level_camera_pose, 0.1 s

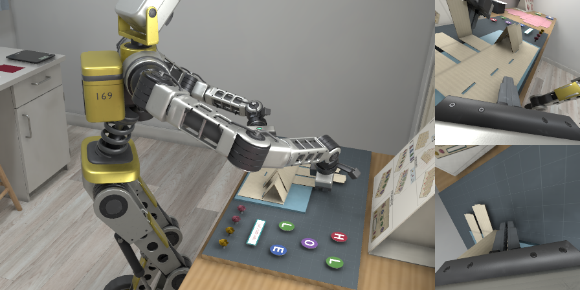R 357 781 1333, 20 85 49, -25 53 -81, 4. L 176 777 1502, 10 44 -89, -99 1 -11, 0. Base. Camera 817, 1 44 90, 100 -3 0
R589695583520585549475553419004 L544694625510544411401501489000 B500500500

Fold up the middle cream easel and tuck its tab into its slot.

R589695584520585549474553419007 L543698626509547412401500489000
